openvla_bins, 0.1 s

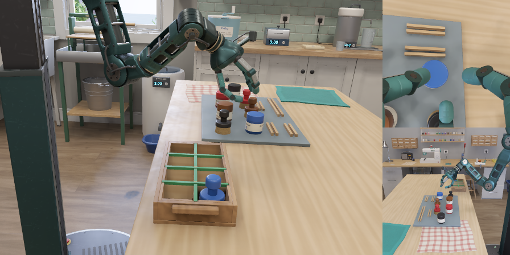R 159 -102 954, 56 82 14, -44 44 -78, 44, tips 0 -30 153, 26 15 153, -26 15 153. Base. Camera 1251, 4 -93 -35

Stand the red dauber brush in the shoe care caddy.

131 122 146 131 117 126 75 128 128 128 128 128 128 128 128 128 128 128 128
